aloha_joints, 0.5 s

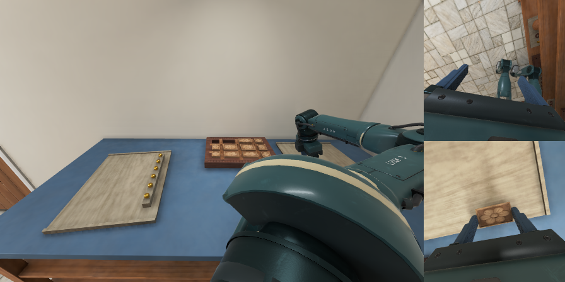R joints 83 131 -94 87 -104 86 107, -1 -735 73, -29 -17 -94, -52 86 0, 74. L joints 89 77 -74 137 101 -101 61, 300 280 148, 1 1 -100, 0 -100 -1, 110. Torso joints 299. Base. Head -57 30. Camera 78 -76 472, 47 -73 -50, -84 -54 0
[1.557, 1.343, -1.292, 2.393, 1.754, -1.754, 1.066, 1.00, 1.446, 2.284, -1.644, 1.516, -1.818, 1.505, 1.860, 0.67, 0.299, 0.000, 0.000, 0.000, -0.999, 0.522]

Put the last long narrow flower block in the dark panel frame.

[1.558, 1.342, -1.291, 2.392, 1.756, -1.756, 1.066, 1.00, 1.404, 2.180, -1.524, 1.547, -1.820, 1.525, 1.692, 0.59, 0.298, 0.000, 0.000, 0.000, -0.996, 0.520]
